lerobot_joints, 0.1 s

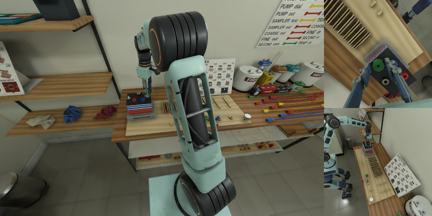R joints -19 30 -7 80 4 70 129, 565 135 201, 0 0 -100, -88 47 0, 44. Torso joints 352. Base. Camera -1 124 639, 68 -9 -73, -14 -99 0
{"j1.pos": -19.2, "j2.pos": 30.3, "j3.pos": -7.3, "j4.pos": 80.2, "j5.pos": 3.9, "j6.pos": 69.5, "j7.pos": 129.3, "grip.pos": 32, "t1.pos": 352.5, "forward.pos": 0.0, "left.pos": 0.0, "turn_left.pos": 0.0}

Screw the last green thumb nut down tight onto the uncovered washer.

{"j1.pos": -17.7, "j2.pos": 28.7, "j3.pos": -6.5, "j4.pos": 80.2, "j5.pos": 3.3, "j6.pos": 71.1, "j7.pos": 123.6, "grip.pos": 34, "t1.pos": 352.5, "forward.pos": -0.1, "left.pos": 0.0, "turn_left.pos": 0.0}
